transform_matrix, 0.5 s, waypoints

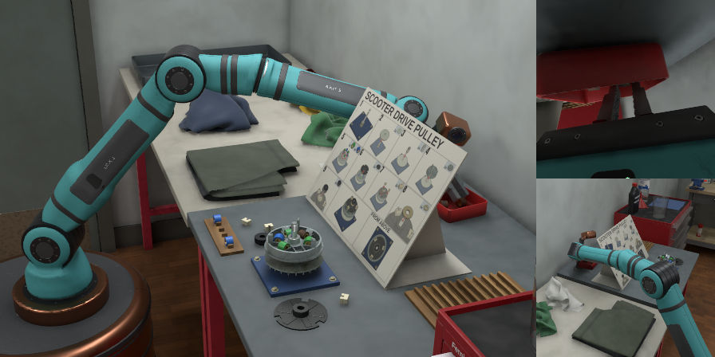R 1105 -10 31, 58 -51 -63, 66 75 0, 20. Base. Camera 942 -1606 786, -16 89 -42, 98 17 -1
matrix: -0.477 0.662 0.578 1.105 0.418 0.750 -0.513 -0.010 -0.773 -0.003 -0.635 0.031; gripper: 0.020
base: 0.000 0.000 0.000

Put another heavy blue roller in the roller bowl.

matrix: -0.474 0.718 0.510 1.051 0.476 0.696 -0.537 0.015 -0.741 -0.012 -0.672 0.120; gripper: 0.024
